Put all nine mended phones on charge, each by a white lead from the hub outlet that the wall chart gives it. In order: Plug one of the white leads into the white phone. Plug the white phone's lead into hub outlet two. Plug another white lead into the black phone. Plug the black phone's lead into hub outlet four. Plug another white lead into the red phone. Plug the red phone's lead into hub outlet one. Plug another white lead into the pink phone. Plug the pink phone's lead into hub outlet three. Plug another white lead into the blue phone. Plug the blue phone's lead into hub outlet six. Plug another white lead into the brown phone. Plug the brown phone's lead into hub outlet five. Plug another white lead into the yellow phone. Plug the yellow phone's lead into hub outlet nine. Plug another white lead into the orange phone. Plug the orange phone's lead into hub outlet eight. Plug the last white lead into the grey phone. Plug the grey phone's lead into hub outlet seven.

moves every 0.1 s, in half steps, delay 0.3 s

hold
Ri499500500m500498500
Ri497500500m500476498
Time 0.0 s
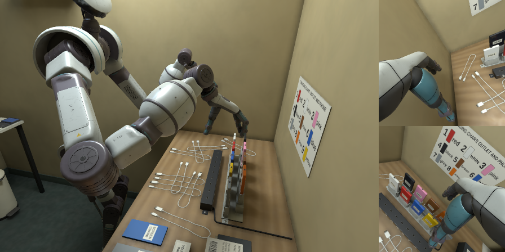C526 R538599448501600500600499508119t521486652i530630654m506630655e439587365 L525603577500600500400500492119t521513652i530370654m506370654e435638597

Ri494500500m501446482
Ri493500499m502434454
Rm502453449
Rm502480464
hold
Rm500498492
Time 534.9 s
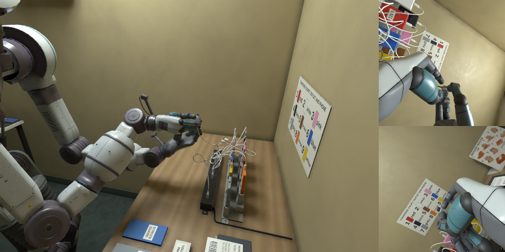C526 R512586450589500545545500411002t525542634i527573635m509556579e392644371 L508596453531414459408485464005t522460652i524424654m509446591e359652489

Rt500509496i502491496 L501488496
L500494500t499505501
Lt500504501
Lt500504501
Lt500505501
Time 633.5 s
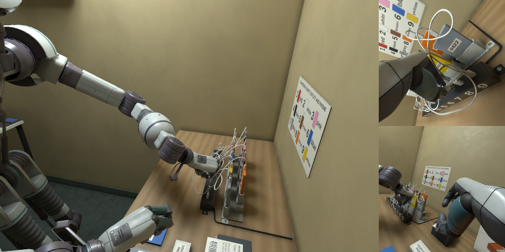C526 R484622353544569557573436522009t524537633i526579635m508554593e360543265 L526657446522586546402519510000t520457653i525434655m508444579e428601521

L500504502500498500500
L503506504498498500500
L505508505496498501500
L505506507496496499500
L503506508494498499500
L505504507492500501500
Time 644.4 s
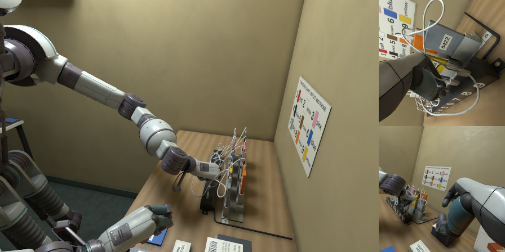C526 R484622353544569557573436522009t524537633i526579635m508554593e360544265 L529661446521579558402518510000t516458654i525437655m509444578e430601513

L502508502500484500500
L500510502500488500500
hold
L498510502500498500500
L499510504500498498500
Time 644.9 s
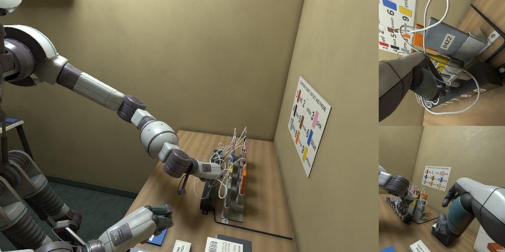C526 R484622353544569557573436522009t524537633i526579635m508554593e360544265 L529661446514579559402519497000t516457654i525436655m509444578e430602506

hold
hold
hold
L501510506500500500500
L501510508500500498500t507482495i503516494
L499512506
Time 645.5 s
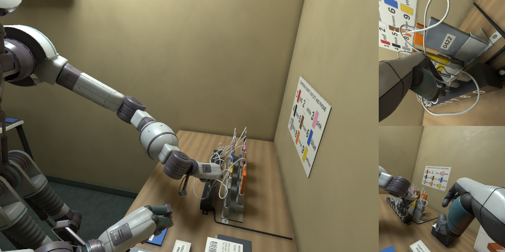C526 R484622353544569557573436522009t524537633i526579635m508554593e360544265 L529661446514579559402520496000t516457654i525436655m509444578e430603506

L498512502t507481495
L498512502500498500500
L499512504
L499512506
hold
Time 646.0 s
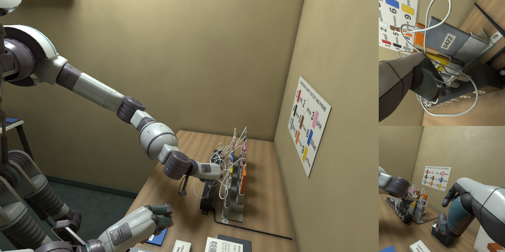C526 R484622353544569557573435522009t524537633i526579635m508554593e360544265 L529661446515579559402522496000t516456654i526436655m509444578e430603506

hold
hold
L499506504500500500500t507484495i502515494
L498502502t506486496i501513495
Lt506487497i501512496
L500502502t506488497i501511496
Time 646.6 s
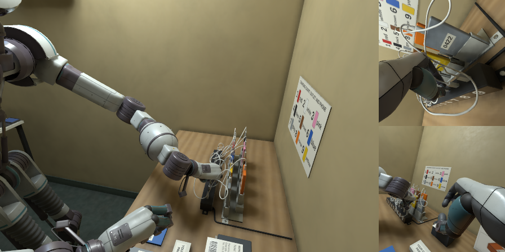C526 R484622353544569557573436522009t524537633i526579635m508554593e360544265 L529661446515579559403522495000t516456654i526436655m509444578e430603506

Lt506489498
Li502510497m500500501
Lt506490498i502509497
Lt506491498i501507498m500501503
Lm500501504
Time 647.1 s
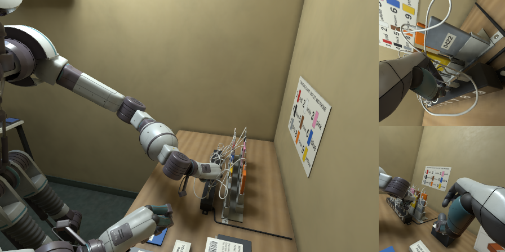C526 R484622353544569557573435522009t524537633i526579635m508554593e360543265 L529661446515579559403522496000t516457654i525436655m509444579e430603506

Lt505492498m500501504
Lt505495499i500503499m500500504
Lt505500499i499494500m500500507
Lt505504499i499490500m499500508
Lt505504499i498485500m499500507
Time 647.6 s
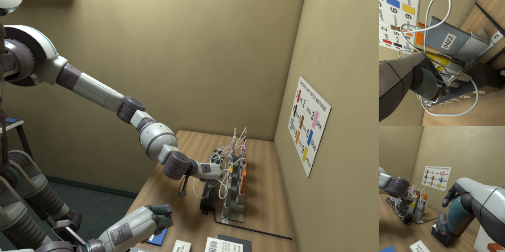C526 R484622353544569557573435522009t524537633i526579635m508554593e360543265 L529661446515579559403522496000t516457654i525435655m509445583e430603506

Li498483499
Li499489498
Li499494498
Li500499499
Li500503501
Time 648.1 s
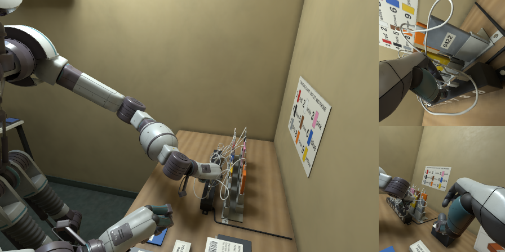C526 R484622353544569557573435522009t524537633i526579635m508554593e360543265 L529662446515579559403522496009t521461653i523419655m508445593e430603506

L500500500i501505501
L498498502498506502500e502492516
L498492502495512505500
L499486504489518508500
L497486507485522508500
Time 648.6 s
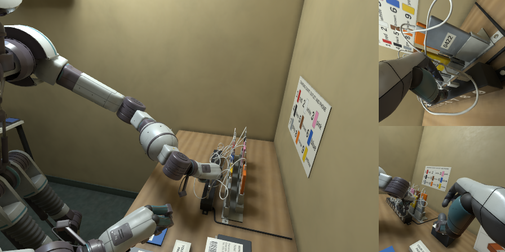C526 R484622353544569557573436522009t524537633i526579635m508554593e360544265 L529662446515579559403522496008t522462653i524420654m508445593e430603508

L497486507487520508500
L499490504489514506500
L500496502494508503500
hold
hold
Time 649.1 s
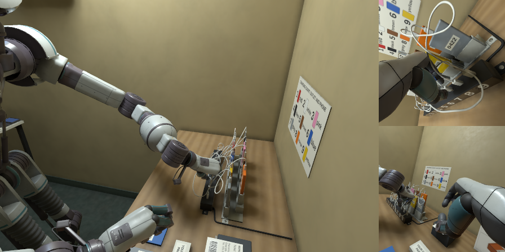C526 R484622353544569557573435522009t524537633i526579635m508554593e360544265 L528658447520585548402516511008t522462653i524422654m508445593e428601520

L500500500
hold
hold
hold
L500502498498500502500i499499501
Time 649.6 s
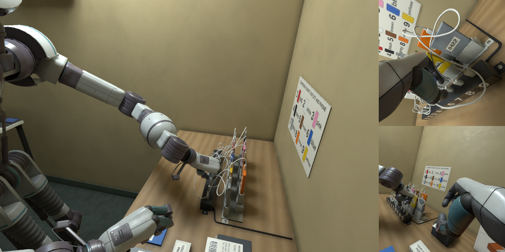C526 R484622353544569557573436522009t524537633i526579635m508554593e360544265 L528658447520586547402516513008t522462653i524422654m508445593e428601521

Lt500497501i500502501
Lt500497500i500503500
Lt500496500i501506500
Lt499495500i500505500
Li500505500
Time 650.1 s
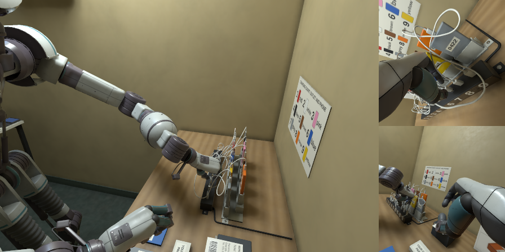C526 R484622353544569557573436522009t524537633i526579635m508554593e360544265 L528658447519587546402515513005t522460653i524423655m508445593e428601520

Lt500496500i501506500
Lt500495500i501505500
Lt500495500i500506500
Lt500499500i500504500
Lt501495498i501506498m500500499
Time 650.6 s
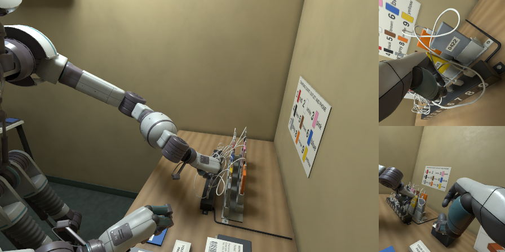C526 R484622353544569557573436522009t524537633i526579635m508554593e360544265 L528658447519587546402515513000t521454654i525431655m508445593e428601520

Lt501490497i501510497m501500496
Lt502486496i502512496
Lt501488497i501508497m500500496
Lt501489498i501507498m500500496
L500502500m500500496
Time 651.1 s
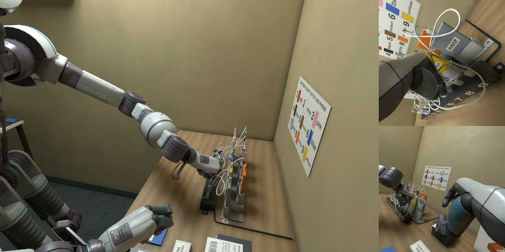C526 R484622353544569557573436522009t524537633i526579635m508554593e360544265 L528658447519587546402515513000t521454654i525436655m509445590e428601520

L498504498t502488497i501506498m500500496
L498506500
L498508502m500500499
L496510503500498498500m500500501
L496514503499498496500m500500502
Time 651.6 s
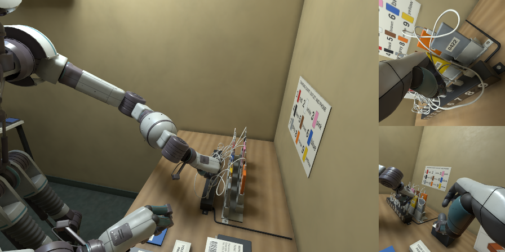C526 R484622353544569557573436522009t524537633i526579635m508554593e360544265 L528658446519587546402515513000t519452654i525435655m509445584e428601520

hold
L499512504
L501512504500500500500m500500501
hold
hold
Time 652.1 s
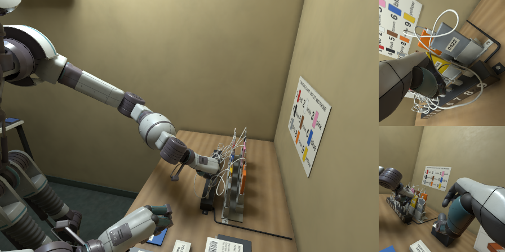C526 R484622353544569557573436522009t524537633i526579635m508554593e360544265 L527658446521586546402518512000t519451654i525434655m509445586e427602520

L501512504500492498500
L501512506497484496500e502506486
L501514506499486496500
L501518506499492494500
L499520506499494494500
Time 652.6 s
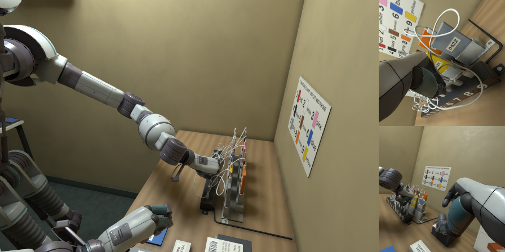C526 R484622353544569557573436522009t524537633i526579635m508554593e360544265 L527658446521586546402520506000t519451654i525434655m509445586e427602519

L499520506499494496500
L499514504500496498500
L498516502502496498500
hold
L499518506500498500500
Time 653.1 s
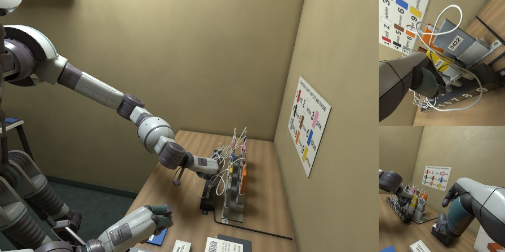C526 R484622353544569557573435522009t524537633i526579635m508554593e360544265 L527659447522586546403525500000t518451654i525434655m509445586e426604518

hold
L499518508
hold
hold
L503514506501506508500t503493498i501508497m500500501
L503510504502512512500t503501499i500500499m500500503
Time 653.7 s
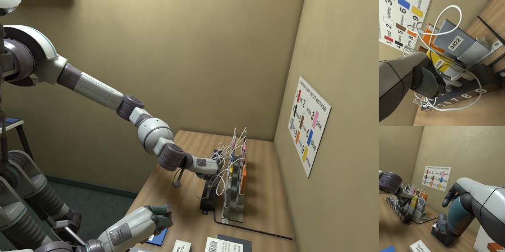C526 R483622353544569557573435522009t524537633i526579635m508554593e360544265 L527660446523585547404527499000t518451653i525434655m509445586e426605517

L505506503502516514500t503510500i499490500m500500505
L504502501502516514500t503512500i498487500m500500505
L501498496t502512500i498487499
L499490490500502502500t501506500i499491499m500500502
L493488481t500502500i499494499
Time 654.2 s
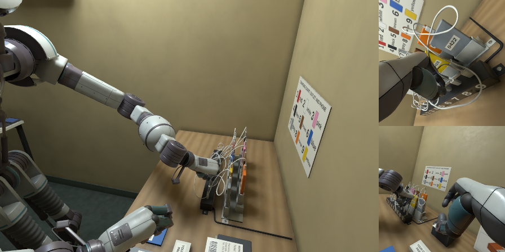C526 R484622353544569557573436522009t524537633i526579635m508554593e361544265 L528660447520586546402517510002t521458653i524426655m509445591e427603520

L492482473m500501501
L490472471e510488486
L488464475i500499501e511484492
L485454482i500500501m500500499e510484497
L480452487500500502500i500502501e508486501
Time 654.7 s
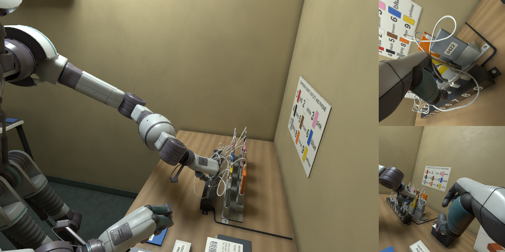C526 R484622353544569557573435522009t524537633i526579635m508554593e360543265 L526655441520587546402517511012t521464653i523417654m509446594e429601517

L471450492i500504500e506488511
L458456502e499494520
L447464512e492498531
L440466519
L437478525
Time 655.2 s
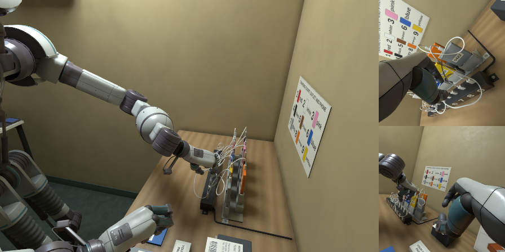C526 R484622353544569557573436522009t524537633i526579635m508554593e360544265 L519642438520587546402517511011t521464653i523419655m509446593e430598520

L439484527
L453490523
L470494515
L487500506
L496502501e502494502
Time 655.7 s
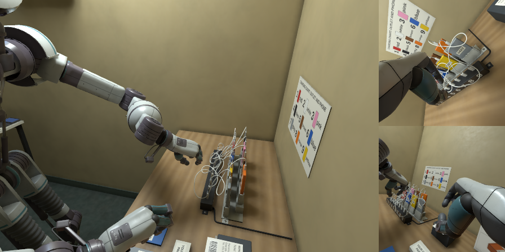C526 R484622353544569557573435522009t524537633i526579635m508554593e360544265 L503635444520587546402517511011t521464653i523420655m509446593e426599530

L500502500
hold
hold
hold
hold
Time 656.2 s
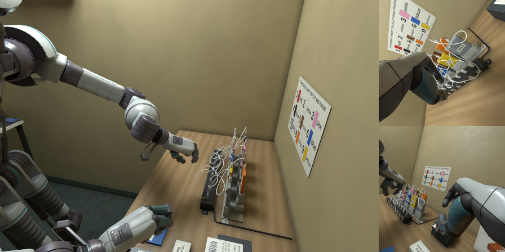C526 R484622353544569557573436522009t524537633i526579635m508554593e360544265 L502635445520587546402516511011t521464653i523420655m509446593e425598531

hold
Rt500496500i499504500 L496494511500502500500t500504500i499496500
Rt500492501i499507500 L491486523502506500500t500507500i499493500
Rt501489501i499510500 L484476545504510499500t500510500i499490500
Rt500489502i498510502 L475466564506512497500t500511500i499489500
Rt499490505i498510506 L469454581508514497500t500510500i499491500e469462593
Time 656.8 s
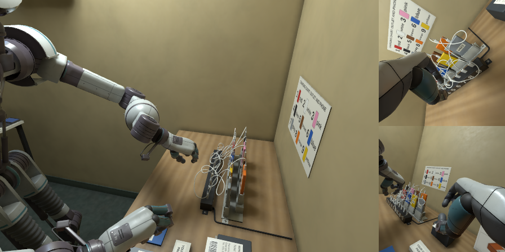C526 R484622353544569557573436522013t524535633i526582635m508554593e360544265 L501634447520586546402516512013t521466653i523418655m509446593e424597534

Rt497494505 L465448590510518499500e461450605
L463446594510520499500e449448608
L463448596510518499500i500499500e439446608
L463448596510518499500e432444605
L465446594508518497500e426440600
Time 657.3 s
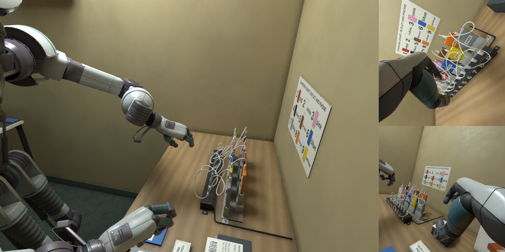C526 R484622353544569557573435522035t522520639i523596641m508554593e360543265 L494622466529582549405518528034t521480653i522405655m509446593e414587559

Rt502500500 L468454586508516499500
L474458572508514499500
L481472551504510499500
L488484532502506500500
L496492515
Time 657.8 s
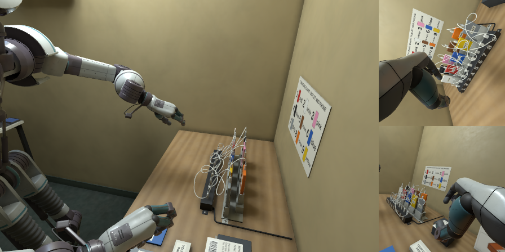C526 R484622353544569557573435522035t522520640i523596641m508554593e360544265 L485608491540577549412517545035t521480653i522404655m509446593e395572584

hold
hold
hold
hold
hold
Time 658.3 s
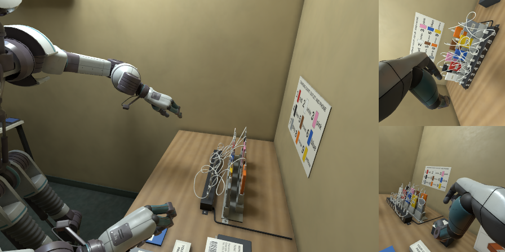C526 R484622353544569557573436522035t523520640i523596641m508554593e360544265 L482605497543576549414517549035t521480653i522404655m509446593e390569588

hold
hold
hold
hold
hold
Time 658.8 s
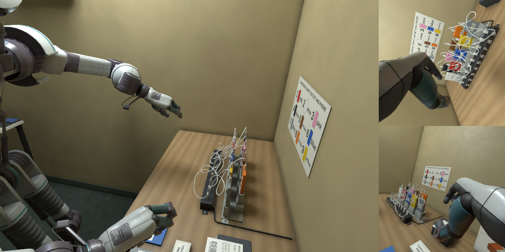C526 R484622353544569557573436522035t523520640i523596641m508554593e360544265 L482605497543576549414517548035t521480653i522404655m509446593e390569588

hold
hold
hold
hold
hold
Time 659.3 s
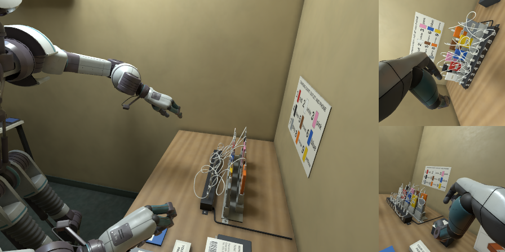C526 R484622353544569557573436522035t523520640i523596641m508554593e360544265 L482605497543576549414517548035t521480653i522404655m509446593e390569588

done
